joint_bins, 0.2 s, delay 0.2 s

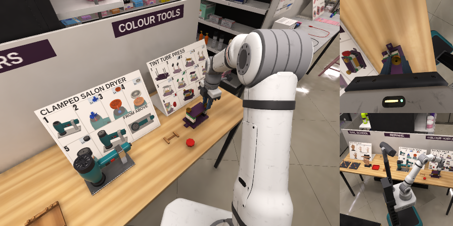R joints -14 34 94 -1 51 -113, 613 134 96, 1 -1 -100, -79 -61 0, 26. Torso joints 479. Base. Camera 1 170 669, 65 17 -74, 25 -97 0

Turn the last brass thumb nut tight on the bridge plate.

129 128 128 130 128 215 50 128 128 128 128
